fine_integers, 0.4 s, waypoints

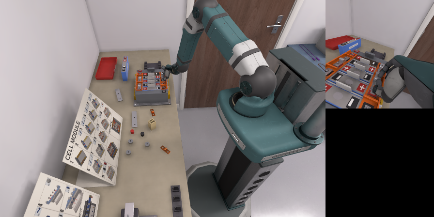R 250 -562 115, 43 -12 -90, -26 -97 0, 0, tips 18 34 106, 19 55 108, 7 44 66. Base. Camera 495 425 936, -16 -65 -74, -97 25 -1
24988,-56203,11527,29754,-3922,6973,15,1772,3448,10601,1910,5537,10780,653,4388,6642,0,0,0

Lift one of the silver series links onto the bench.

25035,-56275,12661,29756,-3934,6950,18,1866,3851,10375,1991,5035,10479,653,4388,6342,2,0,2
